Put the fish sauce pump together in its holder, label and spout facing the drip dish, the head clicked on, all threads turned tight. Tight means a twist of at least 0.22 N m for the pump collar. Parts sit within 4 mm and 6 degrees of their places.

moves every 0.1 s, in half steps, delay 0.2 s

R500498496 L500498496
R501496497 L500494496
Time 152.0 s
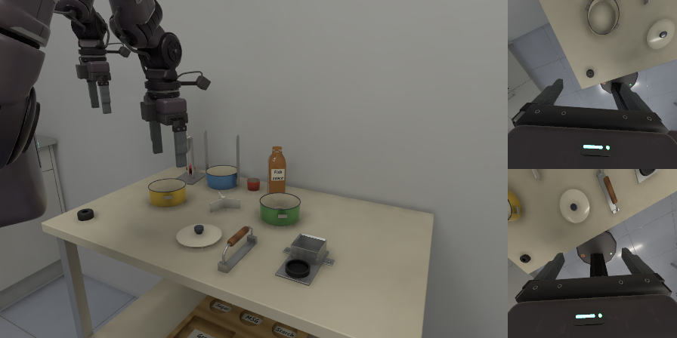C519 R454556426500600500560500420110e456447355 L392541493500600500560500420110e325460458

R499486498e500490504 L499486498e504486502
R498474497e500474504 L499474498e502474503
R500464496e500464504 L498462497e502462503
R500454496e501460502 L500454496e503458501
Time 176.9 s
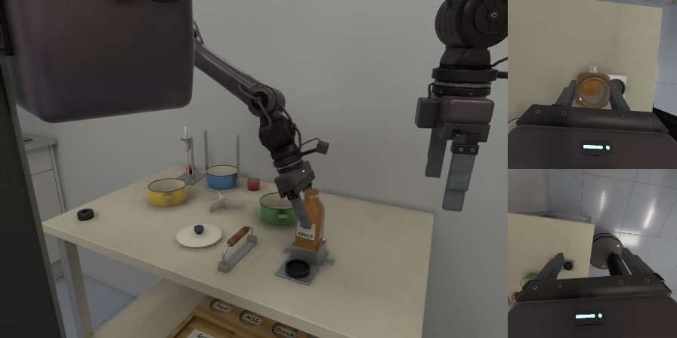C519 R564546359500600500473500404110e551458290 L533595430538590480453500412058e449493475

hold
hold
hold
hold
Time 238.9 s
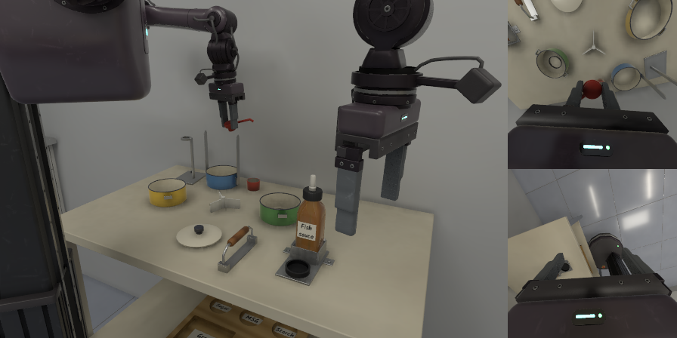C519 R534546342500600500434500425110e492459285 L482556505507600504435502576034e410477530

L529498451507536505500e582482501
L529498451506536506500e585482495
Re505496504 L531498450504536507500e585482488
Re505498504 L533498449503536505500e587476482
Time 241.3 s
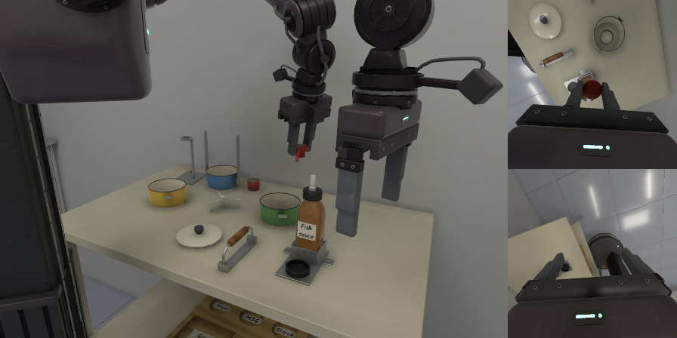C519 R534546342500600500434500425110e491459285 L526556439493597522584494553034e491452476

L516516472501522506500
L506528487501512502500
L499528498
hold
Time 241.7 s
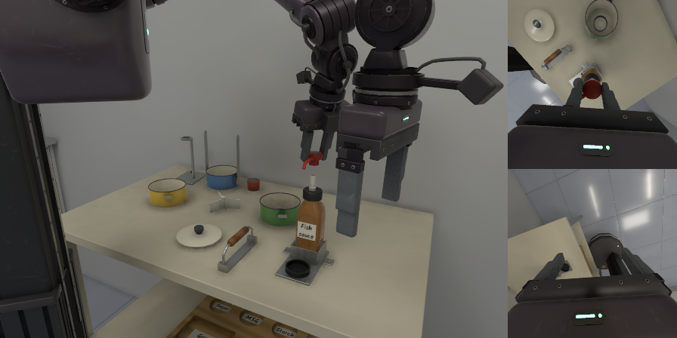C519 R534546342500600500434500425110e492459285 L532558430491597524594500534034e494454462

hold
hold
hold
hold
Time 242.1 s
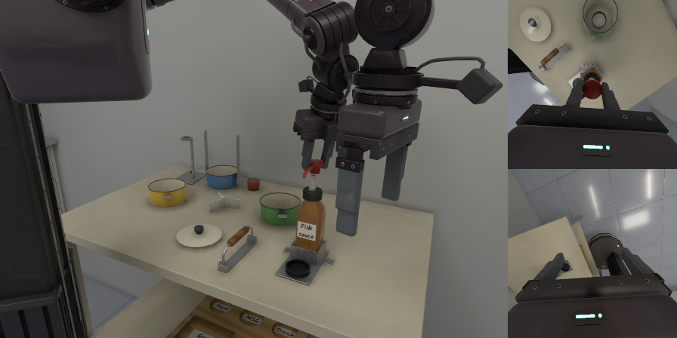C519 R534546342500600500434500425110e492459285 L532562430492597524595500532034e494457461

L497500502
L497500506
L495500507
hold
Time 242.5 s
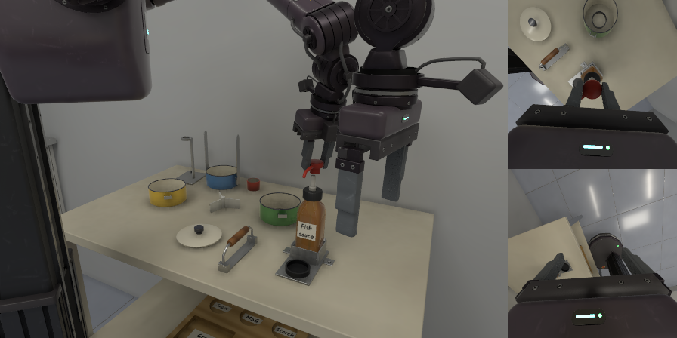C519 R534546342500600500434500425110e492459285 L532562430492597524595500532034e494457461

hold
hold
hold
hold
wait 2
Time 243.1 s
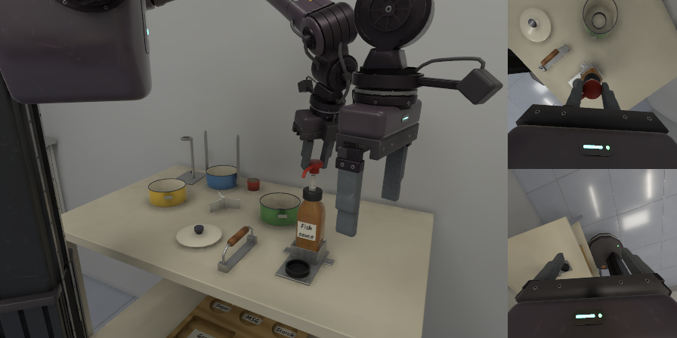C519 R534546342500600500434500425110e492459285 L532562430492597524595500532034e494457461

hold
L496506505
L494512506
L494516506
L498516504
L498508501
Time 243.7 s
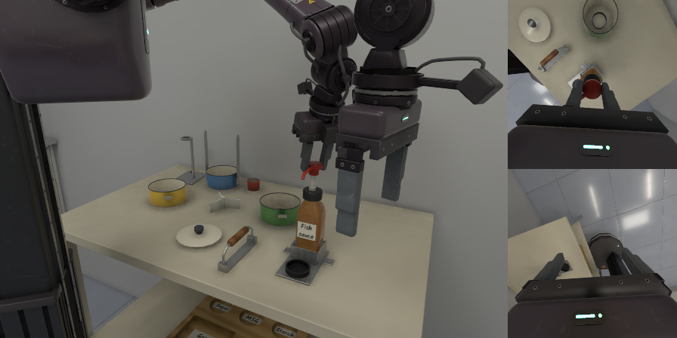C519 R534546342500600500434500425110e492459285 L532563431492597524595500532034e495458462

hold
hold
hold
L497504502
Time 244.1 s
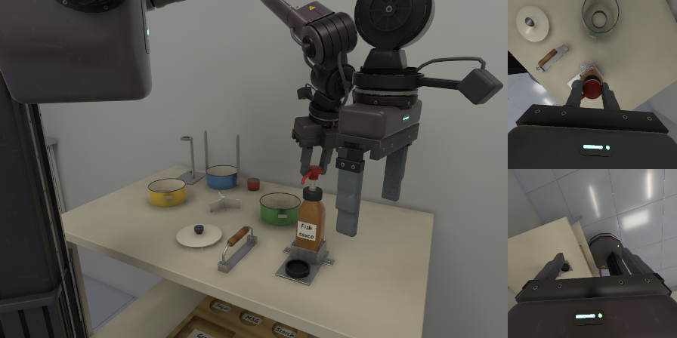C519 R534546342500600500434500425110e492459285 L532566431492597524595500532034e495459461

L497510502
L497514502
L497514502
L497518502
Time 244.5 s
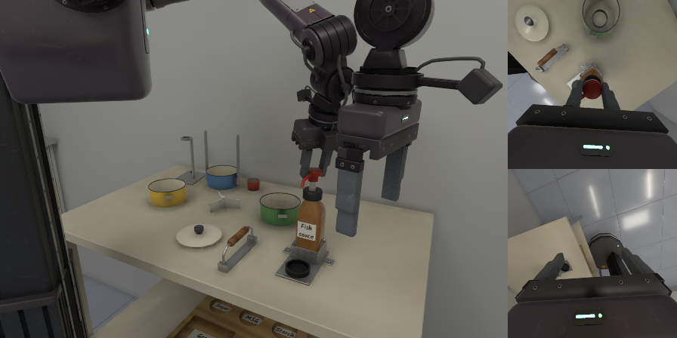C519 R534546342500600500434500425110e492459285 L532567431492597524595500532034e495460461

L497522502
L497528502
L497532502
hold
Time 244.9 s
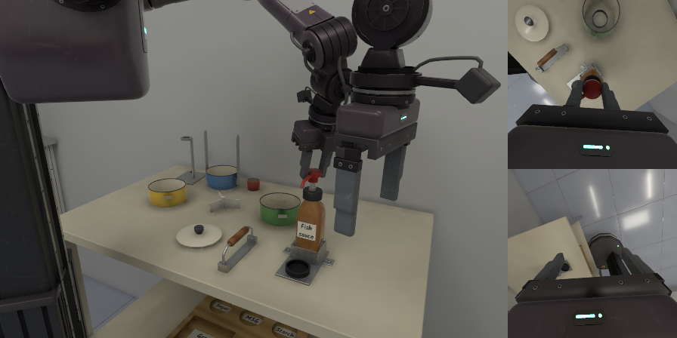C519 R533546342500600500434500425110e492459285 L532567431492596525595500533034e495461460

L497534502
hold
hold
L497522502
L497510502e500500500
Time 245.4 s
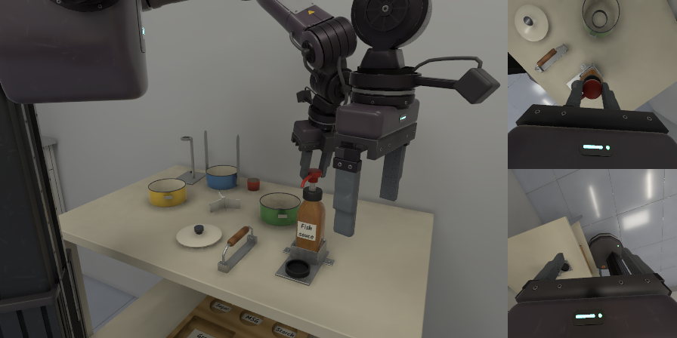C519 R533546342500600500434500425110e492458285 L532567431492596525594499533034e495461460

L497498502e498490501
L495488503
L494486501
hold
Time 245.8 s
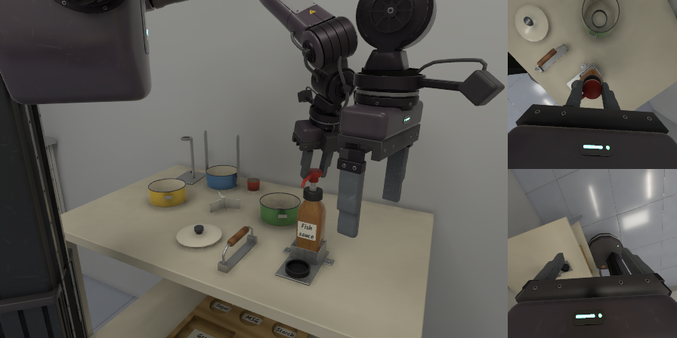C519 R534546342500600500434500425110e492459285 L532567431491597525595500532034e495460460

hold
hold
hold
hold
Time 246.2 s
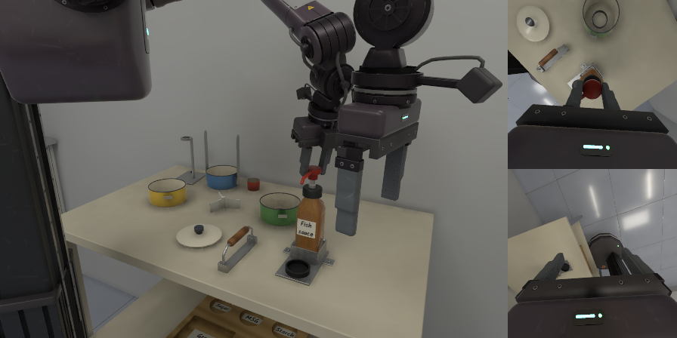C519 R534546342500600500434500425110e491459285 L531566431492597524595500532034e495458461

hold
hold
L495504503
L497510502500500500522
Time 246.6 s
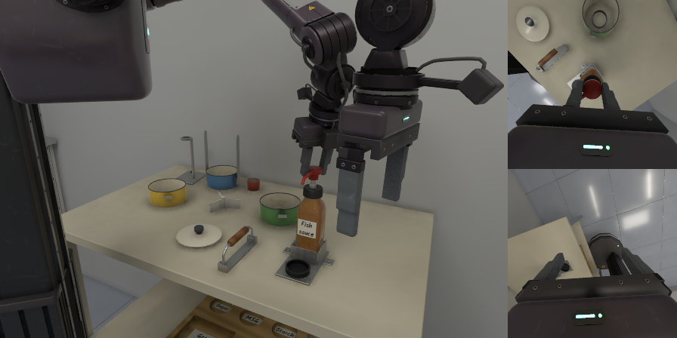C519 R534546342500600500434500425110e492459285 L532566431492597524595500532034e495458461

hold
hold
hold
hold
